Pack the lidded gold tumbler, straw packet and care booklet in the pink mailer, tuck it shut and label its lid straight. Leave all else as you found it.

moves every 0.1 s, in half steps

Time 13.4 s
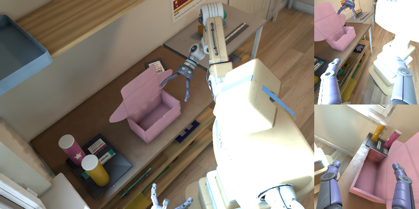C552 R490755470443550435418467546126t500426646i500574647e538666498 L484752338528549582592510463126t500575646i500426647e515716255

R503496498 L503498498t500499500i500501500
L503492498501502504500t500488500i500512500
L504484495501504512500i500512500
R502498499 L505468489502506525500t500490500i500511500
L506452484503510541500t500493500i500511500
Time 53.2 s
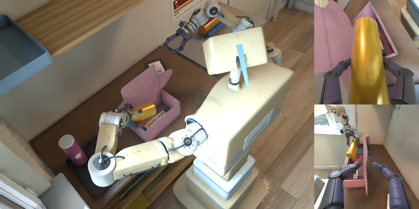C552 R487723513427536442437496578028t500477646i500522646e587719538 L442761443517576563537554425064t500542646i500461646e431697344

L580524591508478466500
L571528585508480468500
L560524573507484474500
L542516552505488482500e492514563
L527508533504492488500e496508541
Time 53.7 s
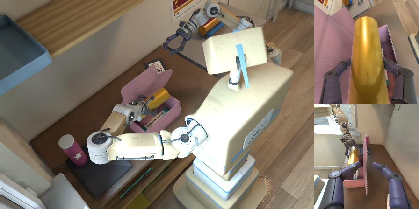C552 R487723513427536442437496578028t500477646i500522646e587719538 L459768463524568569561545434064t500542646i500461646e426700364

L512502514
hold
hold
hold
hold
hold
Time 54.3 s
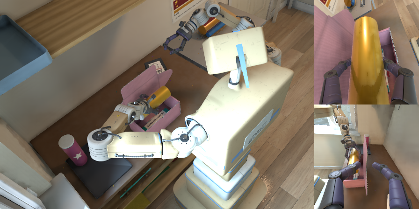C552 R487723513427536442437496578028t500477646i500522646e587719538 L460769465525567570563544436064t500542646i500461646e426701366

L499496498
L498496497
hold
hold
hold
L500510500
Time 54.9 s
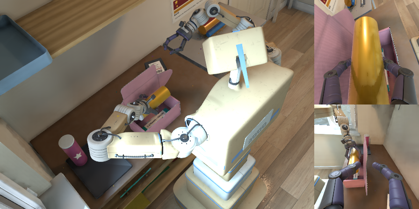C552 R487723513427536442437496578028t500477646i500522646e587719538 L460769465525567570563544436064t500542646i500461646e426701366

L497526502
L493552504
L489570509
L491582508
L492586506e501552531
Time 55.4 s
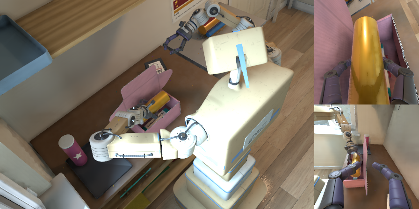C552 R487723513427536442437496578028t500477646i500522646e587719538 L457783467525567570563544436064t500542646i500461646e425710370

L495578503e503546529
L498566501e504540524
L501546497
L501530497t500473494i500539488
L502514499t500491499i500514498
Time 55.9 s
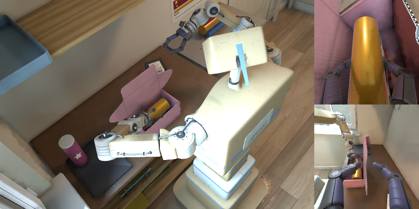C552 R487723513427536442437496578028t500477646i500522646e587719538 L456799468525567570563544436064t500542646i500461646e425719374

Lt500501500i500499500
Lt500503500i500497500
Lt500504500i500495500
Lt500504500i500494500
hold
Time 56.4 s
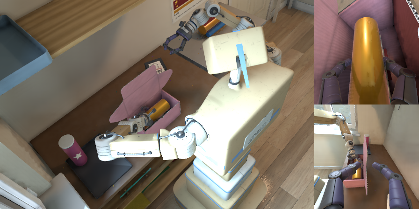C552 R488723513427536442437496578028t500477646i500522646e587719538 L457800468525567570563544436075t500547646i500456646e426719375

L501498497t500500501
Lt500498500
hold
Lt500498500
hold
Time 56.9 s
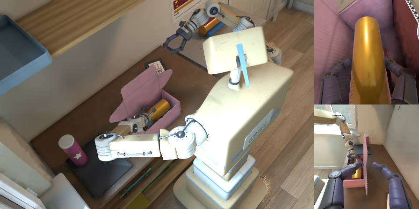C552 R488723513427536442437496578028t500477646i500522646e587719538 L457800468525567570563544436076t500547646i500454646e426719375

hold
R494500492 L502486499i500498501
R486506486 L502470499t500499500
R470514472 L501446497
R457520464 L500428493
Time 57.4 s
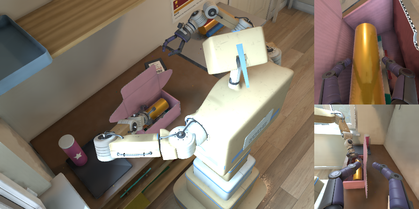C552 R484725511427536442437496578028t500477646i500522646e584720538 L456794468525567570563544436076t500546646i500453647e425716373

R448524455 L494412487t500501500e497444473
R448524455 L490410478500502500500t500495500i500504499e498444465
R455522461 L498424461502510506500t500489500i500510499e503454450
R461518466t500505500i500495500 L509440441505520511500i500511500e506468433
R467518469 L526460420509532521500t500489500i500512500
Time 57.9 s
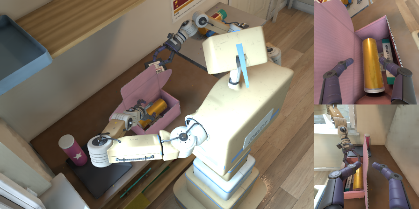C552 R471731501427536442437496577026t500479646i500521646e574724534 L456775460526566570557548433060t500537646i500461647e426705361

R468514471t500505500i500495500 L541472406512540526500t500488500i500512500
R475510476t500505500i500495500 L544480408513542527500t500488500i500512500
R483508482t500505500i500495500 L539484418511538524500t500495500i500510500
R493502493t500505500i500495500 L529488440508528516500t500496500i500505500
Rt500505500i500495500 L521492462504518509500t500497499i500503499
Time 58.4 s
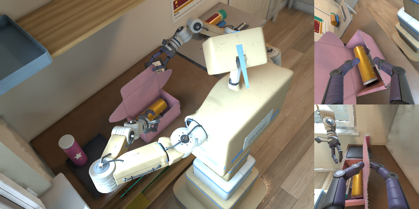C552 R465734496427536442437496577011t500486646i500514647e568725531 L464770440533565568525563427032t500525646i500475647e432706339

Rt500505500i500495500 L512494482t500491498i500511497
Rt500505500i500495500 L506496494499504503500t500497499i500505499
Rt500505500i500495500 Lt500502501i500499501
R503498498t500501499i500498499
Rt500511494i500482491
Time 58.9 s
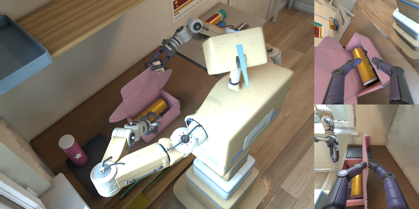C552 R465734496427536442437496578000t500493647i500509647e568725531 L465770437535566567519565426025t500521646i500479646e433707337

Rt500522486i500467478
Rt500529481i500459469
hold
Rt500527482
L506496501
hold
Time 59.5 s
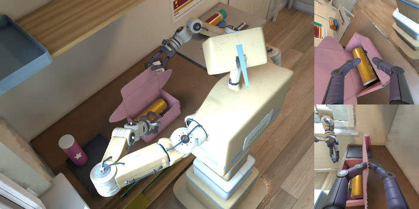C552 R465734495427536442437496578000t500495645i500507646e568726531 L466770437535566567519565426027t500522646i500478647e432707337

hold
hold
R506496498506498506500 L494496499502506503500
R508498497512496511500 L484494498504512509500
R512498492526492521500 L472488497506526520500
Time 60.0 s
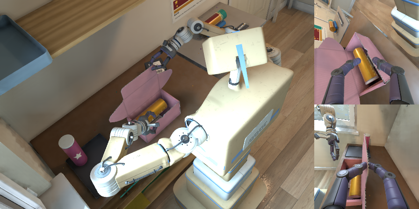C552 R465734495426536443436489576000t500495645i500507646e569726532 L463769436536566566512567426027t500522646i500478647e433707337

R517500489537488531500 L457484497507538529500
R520502487547484538500 L443482497508548538500
R522506483552484542500 L434478498510556544500
R528510477553486544500 L433478497511558545500
R532516472554488546500e545526506 L431478498511560545500
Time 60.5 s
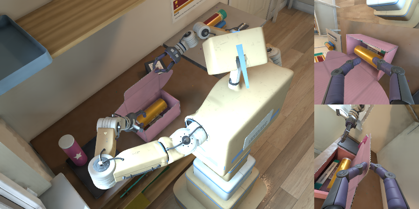C552 R470735490420532449442437552000t500495645i500508646e576730533 L447765435539574555456567441027t500522646i500478647e431702341

R532524472557490546500 L431478498511560545500
R531532475556492544500 L431478498511560545500
R528538477556494544500 L430478496509560547500
R524542479557496546500 L430478496511558548500
R521544484557496546500 L431478498515558548500
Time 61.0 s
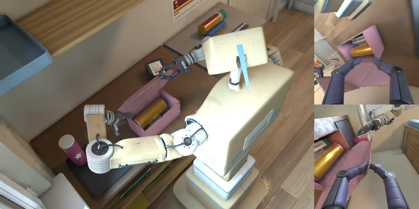C552 R476742484412521457473404509000t500495644i500508646e588740532 L429760434534583544412544483027t500522646i500478647e429693352

R517548486557496546500 L430480496519558550500
R512548492557498546500 L431482493525554548500
R508550497557498546500 L431486491529550548500e499514488
R502550503557500546500 L433486489535548546500e501522476
R497552507558500548500 L436490490540546543500
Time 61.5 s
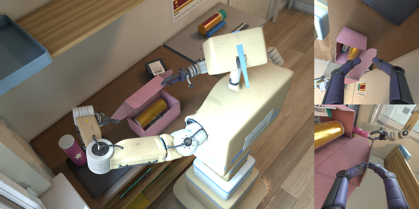C552 R477753483408504461513409461000t500495645i500508646e596754526 L411757432521582553406503533027t500522646i500478647e430692351

R493548512558502548500e502530477 L442490493543540539500
R489546517557502546500 L452494493538534532500
R486538519552502542500 L466494496528524524500e499528484
R488530518546502537500 L480494499517514515500
R491522516535504527500 L492496498
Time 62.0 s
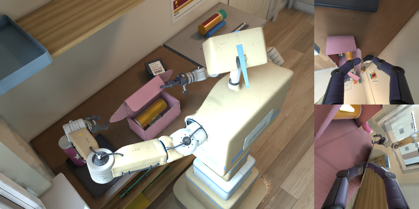C552 R474762486410487459541445427000t500494645i500508646e594759521 L400755432519571568418473551027t500522646i500478647e430698345

R495514511521504517500t500521488i500468479
R499506506505502504500t500507497i500488495
R506498501490500492500t500499500i500501500
R509488496472498480500t500497499i500503500
R512484492460498472500t500496499i500504500
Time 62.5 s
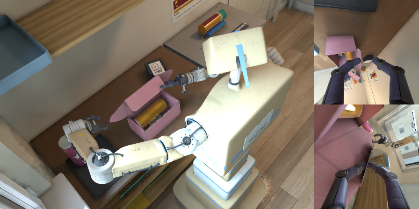C552 R474762487409488460538439431003t500492645i500512646e594760520 L400755432519571568418473550027t500522646i500478647e430698345

R512480489450498464500t500486500i500512500
R513474487443496461500t500487501i500513500
R511466488439498459500i500512499
R512464489442498459500i500507499
R512462492448500462500
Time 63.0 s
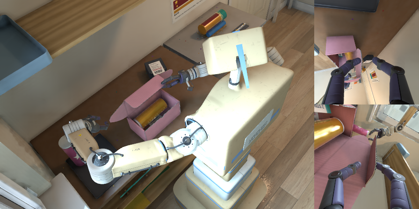C552 R477756484407501462511405472033t500478646i500528646e597758522 L400755432519571568418473550027t500522646i500478647e430698345

R508464494454500463500e489470524
R507472496465500473500i500498500e490474521
R505482497477500484500i500495501
R504490499i500495501
Ri500496500
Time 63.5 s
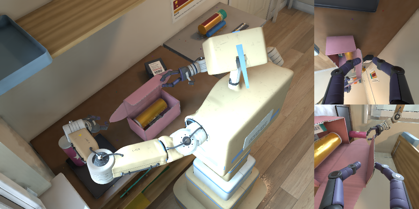C552 R478751483408508462494400494030t500478646i500525647e596753526 L400755432519571568418473550027t500522646i500478647e430698345

R504496499500498500500i500497500
Ri500497500
R502498499500500500500
hold
Ri500497499
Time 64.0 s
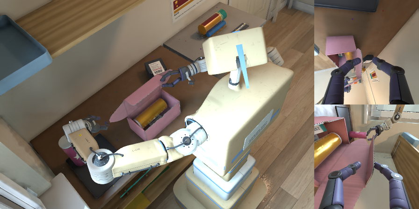C552 R478751483408508461494400494029t500478646i500523647e596753526 L400755432519571568418473550027t500522646i500478647e430698345

hold
hold
hold
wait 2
R514496503
R526494509i500498500
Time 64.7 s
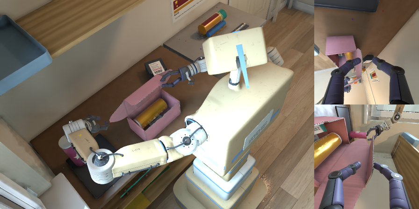C552 R478751483408508461494400494028t500478646i500522646e596753526 L400756432519571568418473550027t500522646i500478647e430698345

R545494518503500501500
R559492528510498501500
R559490538529496500500
R549486544549492501500i500501500
R541486547563490504500i500501500
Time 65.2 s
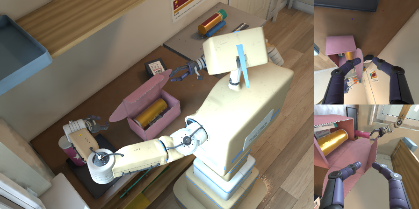C552 R490749491409515461494403475027t500478646i500521647e609745530 L400755432519571568418473550027t500522646i500478647e430698345

R537484548570488504500
R537486548570488501500
R537486548569486499500
R537486548569482499500
R533486546567478499500
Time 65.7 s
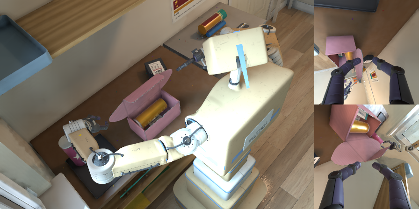C552 R499747503413536467503436423027t500478646i500522647e615729535 L400755432519571568418473550027t500522646i500478647e430698345

R527490547567476499500
R515498545565474497500
R503506544564470496500
R491512540563468494500
R479522538563466494500
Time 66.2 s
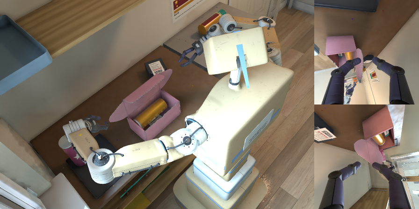C552 R502748515422556473524487404027t500478646i500522647e611720538 L400755432518571568418473550027t500522646i500478647e430698345

R471526536562466492500
R472524530553470493500e440474507
R476520525544474494500
R483514518534482497500
R491508511522490497500
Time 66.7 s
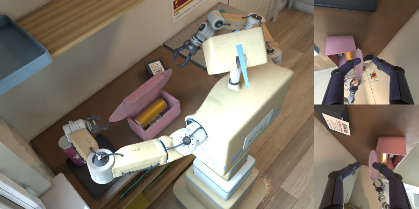C552 R495755523431570481548525416027t500478646i500522647e597715540 L400755432518571568418473550027t500522646i500478647e430698345

hold
R501500502503498501500
hold
R503498501500500500500
hold
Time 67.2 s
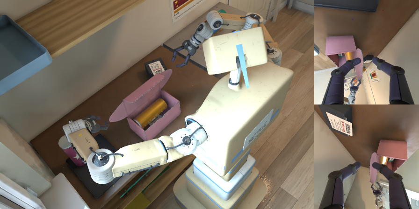C552 R495755524432571483550529418027t500478646i500522647e596715540 L400755432519571568418473550027t500522646i500478647e430698345

R501498497 L503498501
R497504492 L509504506
R489512488 L516510513
R482520481498502501500 L523518521
R476524475t500504500i500495500 L528524527502502499500t500495500i500505500
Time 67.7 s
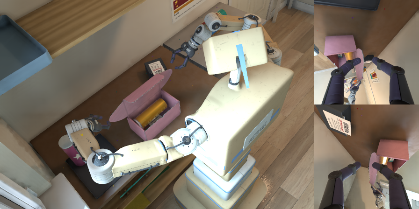C552 R492758522431571483550528418027t500478646i500522647e594716539 L403758434519571568418473550027t500522646i500478647e430699345

R471528471 L532528529
R472528473499502498500t500504500i500495500 L532528529t500495500i500505500
R477524477t500504500i500495500 L528522524501500502500t500495500i500505500
R485516481t500504500i500495500 L521514517t500495500i500505500
R493506490t500504500i500495500 L513506508t500495500i500505500
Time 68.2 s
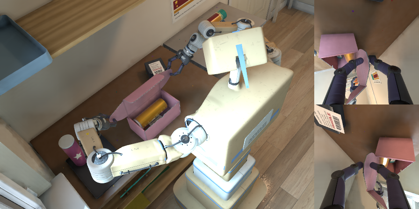C552 R486765516432571483549527417015t500484646i500515647e586720538 L408765441519571568418473551013t500515646i500485647e429702347

Rt500504500i500495500 Lt500495500i500505500
R503498501t500504500i500495500 Lt500495500i500505500
Rt500504500i500495500 Lt500495500i500505500
Rt500504500i500495500 Lt500499500i500506500
Rt500502501i500499500 Lt500493497i500510496
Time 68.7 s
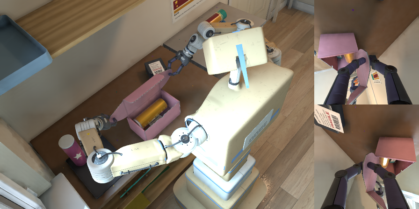C552 R485765515432571483549527417002t500490646i500508647e586721538 L409765441519570568418473551001t500509647i500491648e429702347

Rt500510495i500483491 Lt500482490i500526485
Rt500521487i500468479 Lt500471482i500538472
R503498498498502501500t500528481i500459468 L503496501500498500500t500470480i500540469
R507496496496506501500i500460470 L505496497499494496500t500470480i500540469
R510496493490514499500 L512496492498486489500
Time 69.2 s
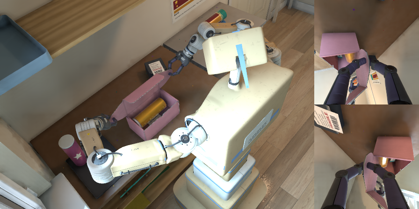C552 R485765515432571483547525415000t500493645i500506645e586721538 L410766441519570568416475549000t500507646i500493646e429703347

R516498484481524496500 L519496485494474480500
R522498476471536493500 L527498479493464471500
R526500463467542493500 L539500476492458467500
R527502451465546494500 L550500474492454467500
R523502437468546495500 L564502477493454468500
